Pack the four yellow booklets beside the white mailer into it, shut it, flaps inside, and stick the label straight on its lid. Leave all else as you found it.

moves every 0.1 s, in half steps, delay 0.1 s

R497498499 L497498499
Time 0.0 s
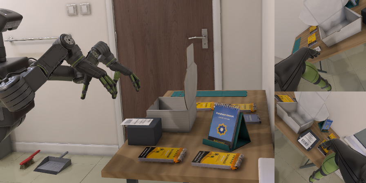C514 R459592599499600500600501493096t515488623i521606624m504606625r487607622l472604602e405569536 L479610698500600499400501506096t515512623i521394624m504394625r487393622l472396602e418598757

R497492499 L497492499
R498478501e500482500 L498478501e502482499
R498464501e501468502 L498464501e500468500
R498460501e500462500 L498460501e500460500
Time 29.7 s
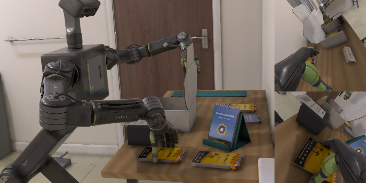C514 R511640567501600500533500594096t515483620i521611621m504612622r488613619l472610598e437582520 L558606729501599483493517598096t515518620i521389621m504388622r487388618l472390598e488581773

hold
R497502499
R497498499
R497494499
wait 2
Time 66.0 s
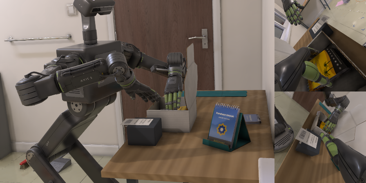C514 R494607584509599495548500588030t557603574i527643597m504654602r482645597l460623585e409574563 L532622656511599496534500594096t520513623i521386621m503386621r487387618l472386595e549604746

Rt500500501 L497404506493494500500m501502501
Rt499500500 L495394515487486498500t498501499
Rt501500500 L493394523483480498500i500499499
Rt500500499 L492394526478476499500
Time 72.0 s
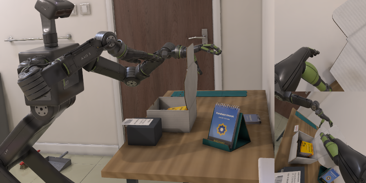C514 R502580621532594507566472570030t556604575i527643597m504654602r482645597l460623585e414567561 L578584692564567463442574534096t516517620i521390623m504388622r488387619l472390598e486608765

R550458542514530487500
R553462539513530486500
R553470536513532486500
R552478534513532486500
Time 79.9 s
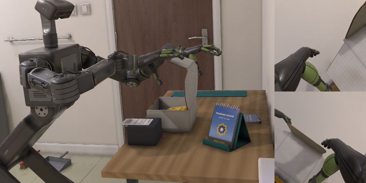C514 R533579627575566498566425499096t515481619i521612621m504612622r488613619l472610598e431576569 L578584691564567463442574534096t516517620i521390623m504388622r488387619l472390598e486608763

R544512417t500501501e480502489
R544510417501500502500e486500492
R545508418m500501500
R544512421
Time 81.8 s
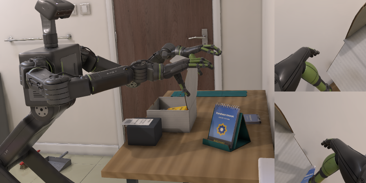C514 R552585596574567499567426499096t515483620i521611621m504612622r488612618l472610599e430576568 L578584691564567463442574534096t516517620i521390623m504388622r488387619l472390598e486609763

R501502525 L492496479
R499502526 L488496479
R491500521 L482496485
R484498516 L480498493
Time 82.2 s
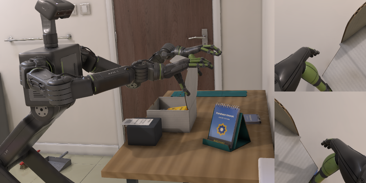C514 R553585601574567499567426499096t515483620i521611621m504612622r488612618l472610599e432577569 L577584687564567463442574534096t516517620i521390623m504388622r488387619l472390598e487610760

R479496515 L474498499
R475496517t503500500 L470498501t503500500
R473498518t504500500e490496494 L468498500498500501500t504500500
R473498521501500502500t505500500e490496494 L467498499499500503500t505500500
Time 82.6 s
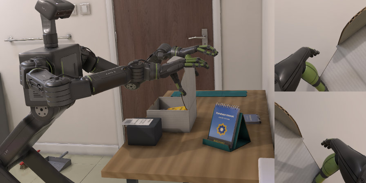C514 R549585604574567499567426500096t511482620i521611621m504612622r488612618l472610599e430578568 L572584686564567463443574534096t511518620i521390623m504388622r488387619l472390598e486612761

R476498519t507500500e496496498 L471496498t507500500
R482498517501500502500e500500500 L477498497t508500500
Rt508500500 L486496496
R495496507t508500500 Lt509500501
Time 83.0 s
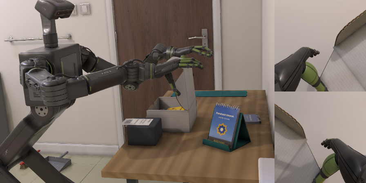C514 R544585607573568499568427500096t512482619i521611621m504612622r488612618l472610599e427577567 L567584687564568463442574535096t512518619i521390623m504388622r488387619l472390598e484613763

Rt508500500
Lt508500501
Rt507499501
hold
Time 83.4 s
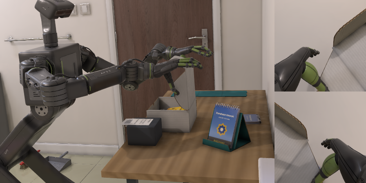C514 R544585607573568499568427500096t516482619i521611621m504612622r488612618l472610599e427577567 L567584687563568463442574535096t514518620i521390623m504388622r488387619l472390598e484613763

Rt505500501 Lt507499501
hold
R500498504t505502501
R498498508502502503500t505503501 L494498494500498504500t507498501
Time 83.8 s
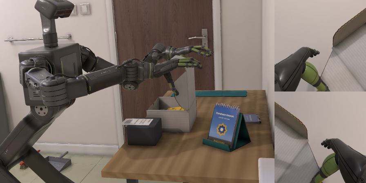C514 R543585607573568499568427500096t516480620i521611621m504612622r488612618l472610599e427577567 L567584687563568463442574535096t515519620i521390623m504388622r488387619l472390598e484613763

R493500516501502509500 L485500490503496510500t507497501
R489500525502502515500t504502501 L477500484506496515500
R488504535501502522500t504502501 L470502476509498520500
R489504541501500522500 L468502470509500520500
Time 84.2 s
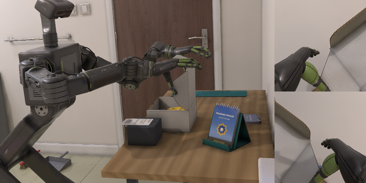C514 R542586609569573499573431499096t516482620i521611621m504612622r488612618l472610599e428574567 L564585685559573466437568536096t516518620i521390623m504388622r488387619l472390598e485611762

R490504543506498518500t503501500 L469502467506504518500t504498500
R492502542508492514500t502500500 L472502468499508514500
R495498542509486508500t501500500 L474498467495514512500t501498500
R498496540509480504500t500499499 L478496466494520510500t500499500
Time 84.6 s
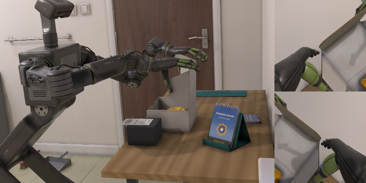C514 R540587619557582505582443500096t517484621i521611621m504612622r488612618l472610599e433569570 L557586678547582466430557542096t519516620i521390623m504388622r488387619l472390598e488608756

R502494538511476503500e505484504 L483494466493524508500t499500500
R502492531510476501500t501498499e505482504 L486492471492524507500
R502492524507482500500e505488504 L488492479491518505500t500501500i500496497
R499494514505488501500e505496504 L493494488495512503500i500495497e503492501
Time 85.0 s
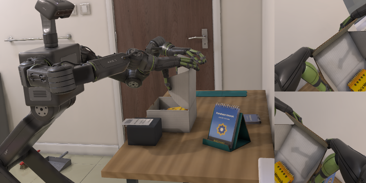C514 R541587626554582519582444509096t515483620i521611621m504612622r488612618l472610599e433567570 L554586671536583457434555551096t516517620i521390622m504388622r488387619l472390598e489607755

R500496507e504498502 Li500496498
Rt502500501 L497496499
hold
Rt502501501 Lt502500501
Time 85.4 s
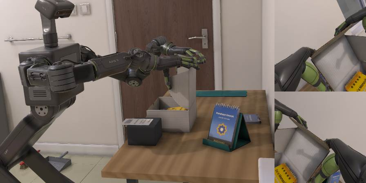C514 R541587628552582524582444513096t515481619i521611621m504612622r488612618l472610599e434566571 L553585669533582453436556553096t515518620i521389622m504388622r488387619l472390598e489606755

L498498501
R497498502499500498500t500514505i500491505m500487503r500489503l500487508 Lt500489504i500516503m500512503r500513503l500510507
R495496503501498497500 L496498500497502499500t500487504
R494496506501494497500i500488503m500489502r500491502 L492498498496506498500m500510503l500509506
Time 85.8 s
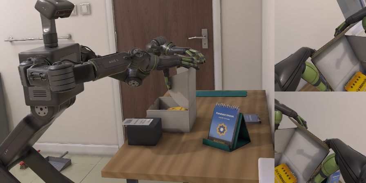C514 R541586629552582524582444513096t515486622i521608623m504605624r488606620l472603603e433566570 L553585669533582453436556553096t514514622i521398625m504394624r488394621l472395602e489607755

R493498508501490497500t501509502i500501500m500489501r500493501 L489496497496510498500i500491498m500507501r500506500l501506503
R494498510502488496500m500495500r500494500l501496502 L489494497496512498500m500506500r500505500
R493496511502488496500m500495500r500494500 L491494496496512498500t501495501r500505500
R488498512501490495500t501506500m500497500r500495500 L485496497497510495500t502496501i500497499m500505500r500505500l500503501
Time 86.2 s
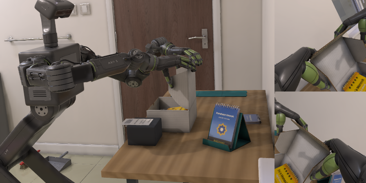C514 R540586630552580529579442518092t514494624i521608623m504594626r488597621l472595607e432566570 L551584668530580448442558556094t513508623i521393623m504404625r488404621l472403606e489607757

R482502513499492491500r500496500 L478502501496508493500t502492501m500504500
R475510512498492489500t502501501i500497501m500500499r500500501l500501499 L472508507497506490500t502492501i500502500m500501500r500498500l500499500
R468516512496494486500t502507502i501494503m500499500r500501500 L467514510495504487500t502490502i500504501m499500500
R463522512495498487500 L465518511495504484500t502491501i500505502m500501500r500498500l500499500
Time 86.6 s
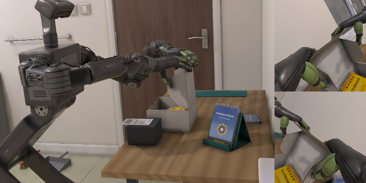C514 R537587632555577532575437523089t513496624i520608623m504592625r488593622l473593608e430568568 L547586668531578445448562558088t513503624i521393623m504408625r488407621l472405607e487610759

R464526509495498487500 L468520512496504486500t502493501
R470526508496498489500 L474522511497502488500
R475524508497498490500i500492503 L477524509497500490500i500506502m500501500r500501500l500501500
R478522506497498490500i499492503 L479522508498502492500m500501500
